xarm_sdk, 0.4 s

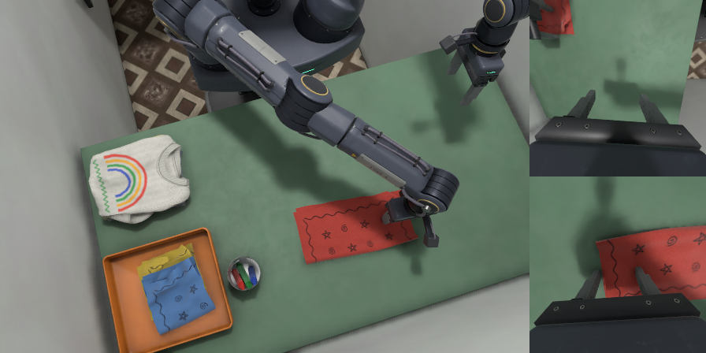R 607 168 14, 8 -1 -100, -9 -100 1, 64. L 370 351 171, 20 -3 -98, -96 17 -21, 80. Base. Camera 653 -196 984, -24 7 -97, 29 96 0
right.set_servo_cartesian([607.1, 168.0, 13.9, 179.6, -4.6, -5.2])
right.set_gripper_position(492)
left.set_servo_cartesian([370.1, 351.1, 171.1, -168.1, 0.1, -99.7])
left.set_gripper_position(620)
base.move(0.0, 0.0, 0.0)

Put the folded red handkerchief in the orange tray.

right.set_servo_cartesian([607.4, 167.7, 11.7, 179.5, -4.5, -5.3])
right.set_gripper_position(481)
left.set_servo_cartesian([370.2, 351.1, 171.1, -168.1, 0.1, -99.7])
